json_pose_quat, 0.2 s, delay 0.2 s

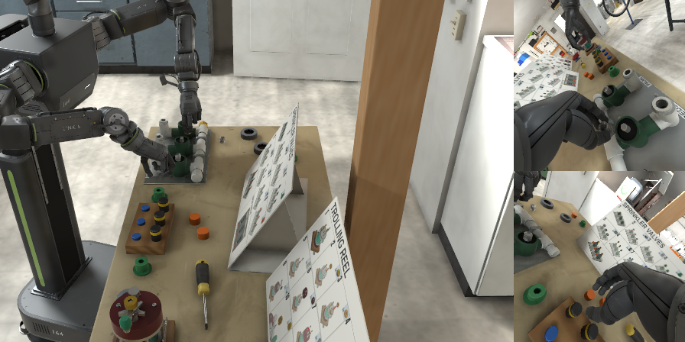R 486 -216 153, 0 0 -100, 88 48 0, 27, tips 12 20 105, 20 59 105, 6 59 105, -9 34 56, -18 33 50. L 435 104 104, 1 0 -100, -43 90 0, 9, tips 12 -27 105, 21 -50 106, 5 -48 105, -9 -35 47, -18 -35 43. Base. Camera 1089 -1310 995, -24 79 -56, 96 29 1
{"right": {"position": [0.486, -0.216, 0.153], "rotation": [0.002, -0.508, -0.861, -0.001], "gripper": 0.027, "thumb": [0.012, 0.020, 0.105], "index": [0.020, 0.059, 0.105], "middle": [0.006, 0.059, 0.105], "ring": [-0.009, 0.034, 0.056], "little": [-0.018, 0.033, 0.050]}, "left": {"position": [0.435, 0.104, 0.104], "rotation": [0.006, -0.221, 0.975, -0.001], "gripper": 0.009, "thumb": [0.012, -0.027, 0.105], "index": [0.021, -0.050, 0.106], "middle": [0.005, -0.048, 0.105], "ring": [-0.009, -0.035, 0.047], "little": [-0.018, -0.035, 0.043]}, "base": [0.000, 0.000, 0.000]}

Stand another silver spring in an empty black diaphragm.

{"right": {"little": [-0.017, 0.033, 0.050]}, "left": {"position": [0.414, 0.099, 0.096], "rotation": [0.001, -0.208, 0.978, 0.000], "gripper": 0.000, "thumb": [0.014, -0.037, 0.102], "index": [0.019, -0.041, 0.103], "middle": [0.005, -0.045, 0.104], "ring": [-0.008, -0.036, 0.047], "little": [-0.018, -0.034, 0.043]}}
